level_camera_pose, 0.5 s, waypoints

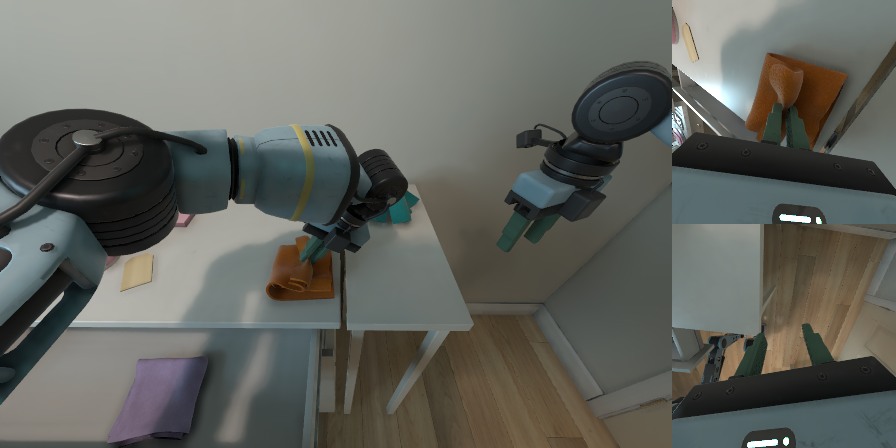R 302 288 283, -1 100 0, 94 0 33, 50. L -53 374 319, -56 83 -3, 82 56 5, 9. Base. Head 0 42. Camera 1243, 0 67 74, 100 0 0
R575572321499600500594500533050 L487594330444583497582556505009 B500500500 E500500

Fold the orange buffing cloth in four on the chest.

L488595330443582497582557505005
